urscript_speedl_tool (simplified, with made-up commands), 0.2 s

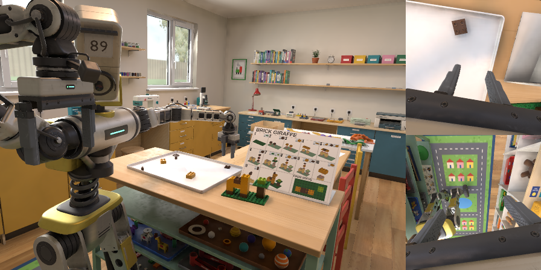R -238 131 459, 0 100 0, -33 0 -94, 110. L 150 407 1404, 3 100 4, 74 0 -67, 48. Base. Camera 514, 1 21 98, 100 -4 0

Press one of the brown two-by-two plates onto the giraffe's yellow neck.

right: speedl(in_tool([0.000, 0.000, 0.000, 0.00, 0.00, 0.00]), a=5)
right: rq_move(0)
left: speedl(in_tool([0.168, -0.123, 0.104, 0.05, 0.04, -0.95]), a=5)
left: rq_move(145)
set_base([0.000, 0.000, 0.00])
